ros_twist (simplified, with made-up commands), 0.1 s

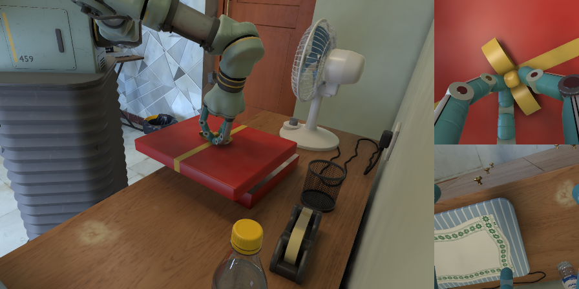R 587 20 228, 0 0 -100, 0 100 0, 142, tips 0 -82 147, 71 41 147, -71 41 147. L 358 452 119, -28 -11 -95, -67 73 11, 9, tips 0 22 146, 4 -5 145, -8 -5 145. Camera 973 328 414, -87 19 -45, 18 98 6

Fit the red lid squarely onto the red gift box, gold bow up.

right_twist: {linear: {x: 0.000, y: 0.000, z: 0.000}, angular: {x: 0.00, y: 0.00, z: 0.00}}
right_gripper: {position: 0.142}
right_thumb: {thumb_x: 0.000, thumb_y: 0.000, thumb_z: 0.000}
right_index: {index_x: 0.000, index_y: 0.000, index_z: 0.000}
right_middle: {middle_x: 0.000, middle_y: 0.000, middle_z: 0.000}
left_twist: {linear: {x: -0.094, y: 0.084, z: -0.006}, angular: {x: 0.03, y: -0.01, z: 0.01}}
left_gripper: {position: 0.000}
left_thumb: {thumb_x: 0.000, thumb_y: 0.000, thumb_z: 0.000}
left_index: {index_x: 0.000, index_y: 0.000, index_z: 0.000}
left_middle: {middle_x: 0.000, middle_y: 0.000, middle_z: 0.000}
